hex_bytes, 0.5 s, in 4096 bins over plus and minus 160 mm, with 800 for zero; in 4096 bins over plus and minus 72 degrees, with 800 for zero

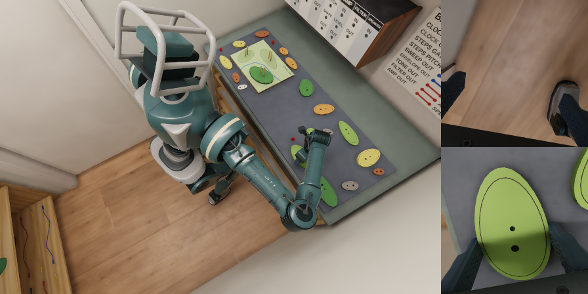R 296 952 326, 0 100 0, 82 0 57, 75. L -368 1433 788, 0 100 1, 70 1 -71, 110. Base. Camera 1773, -8 92 38, 100 8 0

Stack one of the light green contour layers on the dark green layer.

98987159B8008007E76AC800800800800800800000800800800
